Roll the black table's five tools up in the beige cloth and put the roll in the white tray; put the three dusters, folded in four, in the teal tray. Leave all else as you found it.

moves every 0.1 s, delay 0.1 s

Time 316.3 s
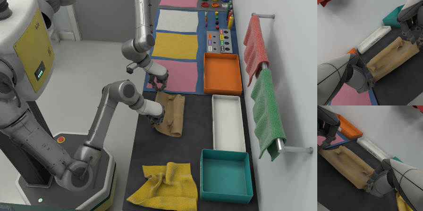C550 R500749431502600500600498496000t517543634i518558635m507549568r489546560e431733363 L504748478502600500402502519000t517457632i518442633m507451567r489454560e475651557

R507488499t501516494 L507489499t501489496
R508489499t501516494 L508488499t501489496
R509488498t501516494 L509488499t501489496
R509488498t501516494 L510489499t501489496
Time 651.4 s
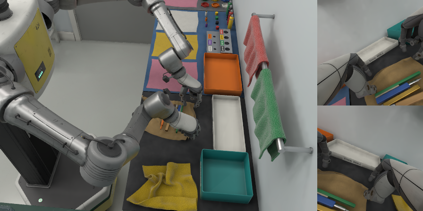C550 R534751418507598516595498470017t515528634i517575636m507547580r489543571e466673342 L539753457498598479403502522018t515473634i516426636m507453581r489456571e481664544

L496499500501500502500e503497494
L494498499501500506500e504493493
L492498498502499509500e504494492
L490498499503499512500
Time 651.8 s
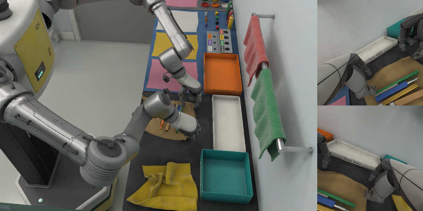C550 R534751418507598516595498470017t515528634i517575636m507547580r489543571e466673342 L537753457492598480403496522020t514475634i516424636m507453580r489456571e482662542

L489497499503499513500
L489497499502499513500
L488498499502499514500
L489498498503499513500
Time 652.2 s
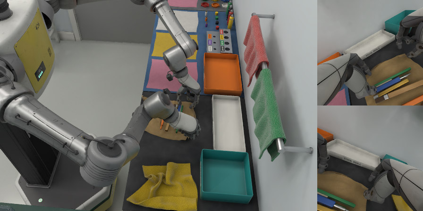C550 R534751418507598516595498470017t515528634i517575636m507547580r489543571e466673342 L532752457474595484405478520021t514475634i516424636m507453580r489456571e483661539

L490500498502499511500
L492502499501500508500
L495505501501500504500
L496506500
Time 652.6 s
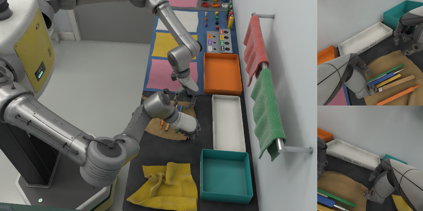C550 R534751418507598516595498470017t515528634i517575636m507547580r489543571e466673342 L528753456461591486409463518021t514475634i516424636m507453580r489456571e484663537

L496506500
L495504500500500500500
L494502501
L493500501
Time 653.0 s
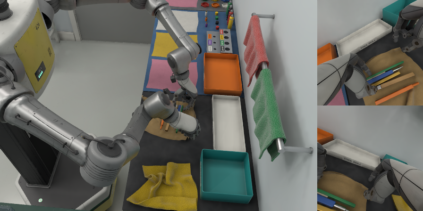C550 R534751418507598516595498470017t515528634i517575636m507547580r489543571e466673342 L527755457460591487409463518021t514475634i516424636m507453580r489456571e484664537

L493499501
L493499501
L493499502
L493499502
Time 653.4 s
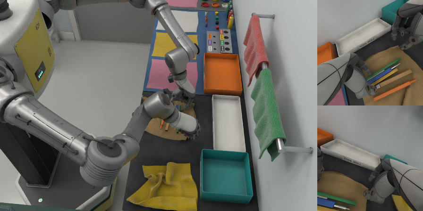C550 R534751418507598516595498470017t515528634i517575636m507547580r489543571e466673342 L525755457461591486409463518021t514475634i516424636m507453580r489456571e483663538

L494499501
L496499500
L497499500
hold
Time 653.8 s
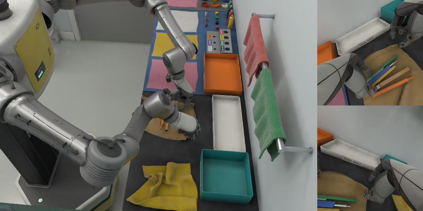C550 R534751418507598516595498470017t515528634i517575636m507547580r489543571e466673342 L523755457461591486409463518021t514475634i516424636m507453580r489456571e483663539

hold
hold
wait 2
L499498500
L500498500
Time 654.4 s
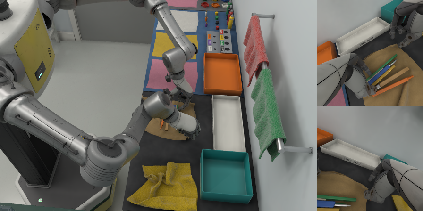C550 R534751418507598516595498470017t515528634i517575636m507547580r489543571e466673342 L523755458460591487409463518021t514475634i516424636m507453580r489456571e483663540

L503496499
L505495499
L506494500500500499500
L507495500500500497500
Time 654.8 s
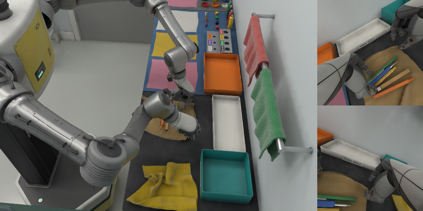C550 R534751418507598516595498470017t515528634i517575636m507547580r489543571e466673342 L525754457461591487409463518021t514475634i516424636m507453580r489456571e483662539

L508496500499500494500
L508499501498500491500
L508501502498500488500
L507501501498500486500
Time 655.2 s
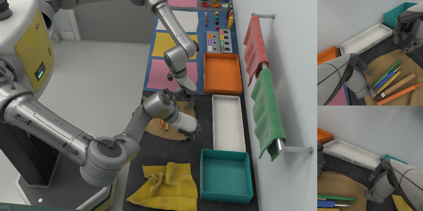C550 R534751418507598516595498470017t515528634i517575636m507547580r489543571e466673342 L529753457470594485406473519021t514475634i516424636m507453580r489456571e483661540

L507501501497500486500
L508501501497500486500
L507502501497500487500
L506501501498499489500
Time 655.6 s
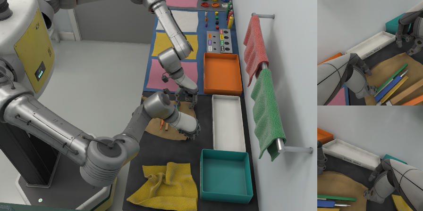C550 R534751418507598516595498470017t515528634i517575636m507547580r489543571e466673342 L533754458489598481402493520021t514475634i516424636m507453580r489456571e482661542

L504500501499499492500
L502500500499500496500
L500500500500500498500
hold
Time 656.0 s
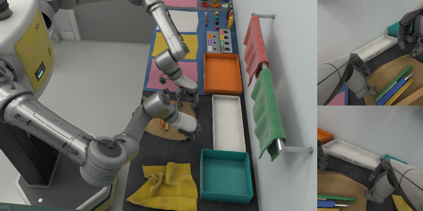C550 R534751418507598516595498470017t515528634i517575636m507547580r489543571e466673342 L536755458499598479402503519021t514475634i516424636m507453580r489456571e481664544

hold
R499500500
R499501500 L498500500
R499503500 L498502500
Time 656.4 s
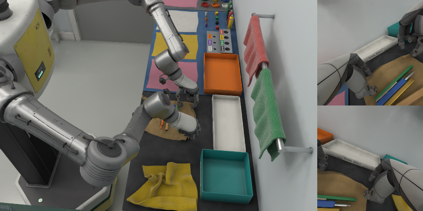C550 R534751418507598516595498470017t515528634i517575636m507547580r489543571e466674342 L535755458499598479402503519021t514475634i516424636m507453580r489456571e481664544

R499505501 L499503500
R499507501 L499503500
R499508501 L498503500500500501500
R499508500 L498503500
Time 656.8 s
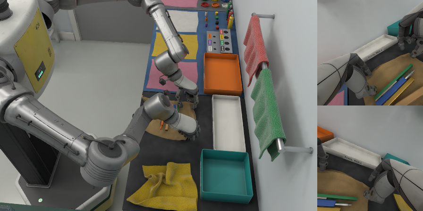C550 R534754419507598516595498470017t515528634i517575636m507547580r489543571e466675343 L535757458499598479402503519021t514475634i516424636m507453580r489456571e481665544

R499508500 L499503500
R499507501 L499504500
R499506501 L498503500
R499504501 L498502500
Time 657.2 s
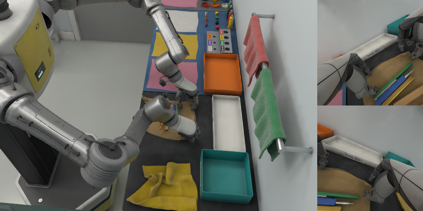C550 R534757419507598516595498470017t515528634i517575636m507547580r489543571e466678344 L535758458498598479402502519020t514475634i516424636m507453580r489456571e481666543

R499502500
R499500500
Lt500501500
L499501500500500500500
hold
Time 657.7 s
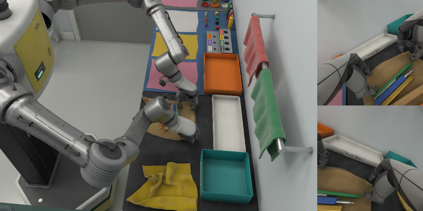C550 R534758419507598516595498470017t515528634i517575636m507547580r489543571e465679344 L535758458498598479402502519020t514474634i516424636m507453580r489456571e481666543

Lt500502501
Lt500500501i500501500
Lt500497500i500505499m499500499
R499499500500500499500 Lt500494499i500508499m500500496r500500497
Lt500494499
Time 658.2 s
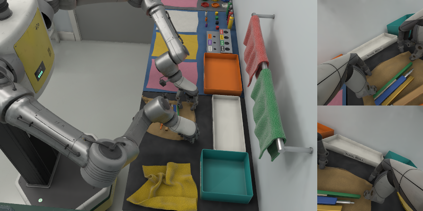C550 R534758419508598516595497470017t515528634i517575636m507547580r489543571e465679344 L535758458497598480402501519017t515474634i517428635m507453579r489456571e481666543

Rt500501500i499499500 L499502500500500499500t500494499i500505499m500500497r500500497
Rt501502500i500498500 Lt500494499i500503499m500500497r500500497
Rt501505499i500495499m500500497r500501498 L499501500t500494499m500500497r500500497
Rt500502500i500498500m500499500r500501500 Lt500495499m500500497r500500497
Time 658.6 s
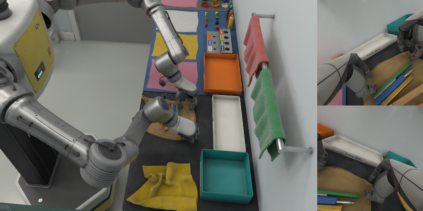C550 R533758419508598516595497470014t515530634i517573636m507547579r489543571e465679344 L535758458498598480402502519011t515470634i517433634m507453575r489456566e481666543

R499500500500500499500i500498500r500500501 L499501500499500499500t500496499i500501500m500500497r500499498
Rt500503500i500496499m500500499r500500499 Lr500499498
R499499500t500500501i500498500m500501501r500499500 L499501500500500499500
Rt501503500i500496500 Lt500497500i500501500
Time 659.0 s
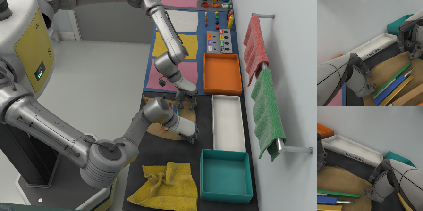C550 R533758419509598516595496470010t516532634i517570635m507547578r489544570e465680344 L535759458498598479402502519009t516468633i517434634m507453572r489455564e481666543

Rt500501500i500499500m500500501 L500501500500500499500t500497500
R499499500499500499500t501505499i500494499m500500497r500501497 Lt500497500
Rt500502500i500498500m500500501r500500501 L499501500t500496499i500501500
Rt501503500i500497500m500500501r500500501 L499501500500500499500t500496499
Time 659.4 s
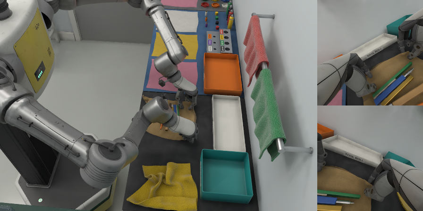C550 R533758419510598515595495470006t516535634i517566635m507547578r489544569e465680344 L535758458499598479402503519008t516468634i517435634m507453572r489455564e481666543

Rt500502501i500498501 Li500501500
Rt500502499i500497499 Lt500497500i500501500
Rt500499500i500499500 Lt500497500
Rt500501500i500498500 Lt500497500i500501500
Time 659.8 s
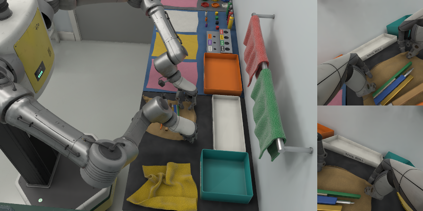C550 R533758419510598515595495470002t516537634i517564635m507547580r489543571e465680344 L535759458499598479402503520007t516467633i517435634m507453571r489455564e481666543

Rt500505499i500495499m500500498r500500498 Lt500497500i500502500
Ri501494498m500500496r500500497 Lt500496499
Rt500505499r500500497 Lt500496499
Rt500502500i500499500m500500497r500500497 Lt500495499i500502500
